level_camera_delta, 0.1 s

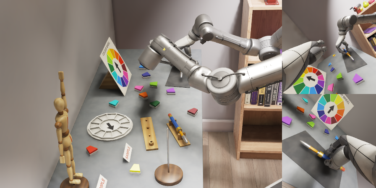R 148 975 1869, 1 100 8, -100 0 9, 8, tips 16 35 134, 26 59 135, 7 59 135, -12 58 131. L 35 858 1648, 6 87 49, -10 50 -86, 40, tips 30 -104 101, 29 -155 104, 4 -166 110, -19 -156 105. Base. Camera 1025, -3 52 85, 100 5 0

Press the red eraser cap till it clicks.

R501512504488513503492t499523492i497486494m500497499r500496498 L500500500500500500501t500500500i500501500m500500500r500499500 B500500500
